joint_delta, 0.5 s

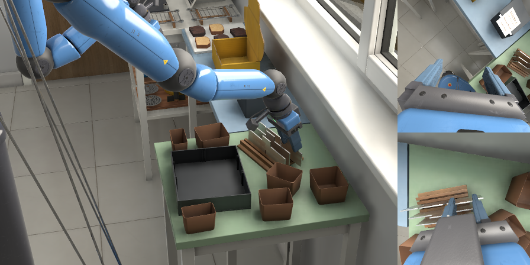R joints -10 35 37 -2 -52 6, 679 -111 850, 35 4 -94, 10 -100 0, 39. L joints 12 -7 125 0 -97 -166, 439 291 1006, 34 7 -94, 42 -90 8, 94. Torso joints 803. Base. Camera -137 -1320 1816, 34 77 -54, 91 -42 -3

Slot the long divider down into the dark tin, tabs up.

R494391810486300552461 L500499501500500500500 B500500500
